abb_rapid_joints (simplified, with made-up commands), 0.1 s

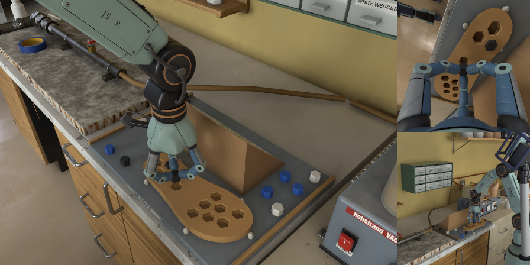R joints 18 14 116 3 42 -6, 387 -130 63, 0 0 -100, 97 -25 0, 14, tips 0 -16 132, 12 7 132, -13 8 132. Torso joints 271. Base. Camera 17 -454 554, 64 46 -62, 57 -82 -2
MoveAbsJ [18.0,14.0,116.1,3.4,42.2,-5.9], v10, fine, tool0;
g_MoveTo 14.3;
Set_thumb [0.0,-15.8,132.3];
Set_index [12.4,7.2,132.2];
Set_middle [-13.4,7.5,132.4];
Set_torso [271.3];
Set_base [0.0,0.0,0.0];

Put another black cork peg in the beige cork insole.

MoveAbsJ [17.8,15.2,116.2,3.3,41.0,-5.7], v50, fine, tool0;
g_MoveTo 0.3;
Set_thumb [0.0,-10.7,129.3];
Set_index [5.4,3.2,127.2];
Set_middle [-6.4,2.5,127.3];
Set_base [-0.1,-0.1,0.0];
